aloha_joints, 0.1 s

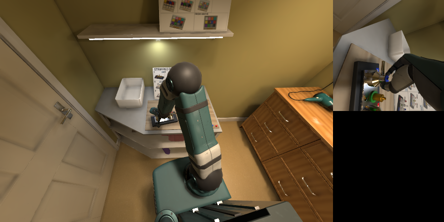R joints -15 32 129 -25 -38, 543 116 109, 30 -31 -90, 72 70 0, 10, tips 15 29 124, 15 64 125, 6 44 74. Torso joints 655. Base. Head -12 52. Camera 14 157 821, 61 -13 -78, -21 -98 0
[-0.253, 0.556, 2.254, -0.432, -0.667, 0.10, 0.015, 0.029, 0.124, 0.015, 0.064, 0.125, 0.006, 0.044, 0.074, 0.655, 0.000, 0.000, 0.000, -0.211, 0.900]

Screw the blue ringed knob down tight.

[-0.251, 0.557, 2.246, -0.417, -0.634, 0.09, 0.015, 0.027, 0.124, 0.016, 0.059, 0.125, 0.006, 0.044, 0.074, 0.655, 0.000, 0.000, 0.000, -0.211, 0.900]
